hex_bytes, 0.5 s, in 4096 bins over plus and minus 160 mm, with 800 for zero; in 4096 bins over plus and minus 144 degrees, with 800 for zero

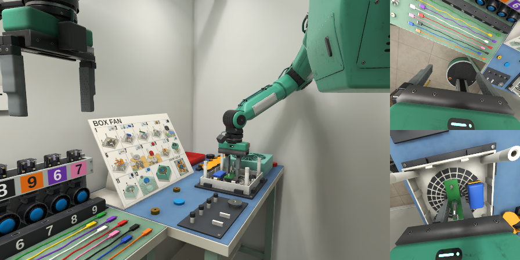R 153 286 915, 0 100 0, -87 0 49, 29. L -204 13 359, 0 100 0, 30 0 96, 110. Base. Camera 336, 0 13 99, 100 -1 0

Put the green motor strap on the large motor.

802804803800802800A49800800800800800800000800800800
